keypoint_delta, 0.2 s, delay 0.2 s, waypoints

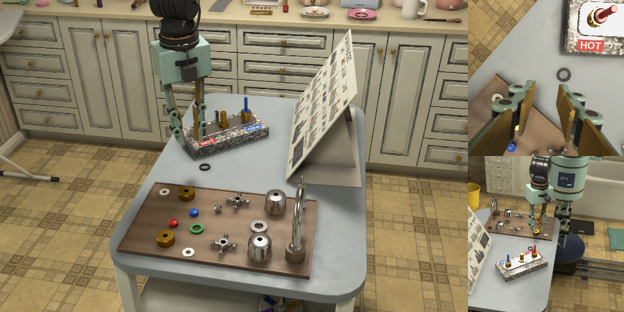R -130 635 1042, 1 100 2, 92 -2 40, 34. Base. Camera 765, -1 56 83, 100 3 0

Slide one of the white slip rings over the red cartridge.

R450540427499499495498500496 B500500500
